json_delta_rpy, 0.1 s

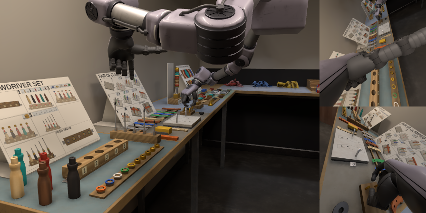R 447 -528 899, 0 1 -100, 65 76 1, 8, tips 15 30 109, 22 63 109, 5 43 74, -11 40 66, -27 38 60. L 390 329 1122, -9 15 -99, -49 85 17, 76, tips 122 -1 32, 30 -143 97, 5 -40 64, -11 -38 59, -27 -36 55. Base. Camera -4 1054 1196, 37 -91 -18, -93 -37 0

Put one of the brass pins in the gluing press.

{"right": {"position": {"x": 0.1, "y": 0.5, "z": -6.1}, "rotation": {"roll": 0.1, "pitch": 0.0, "yaw": -0.5}}, "left": {"grip": 0.78}}
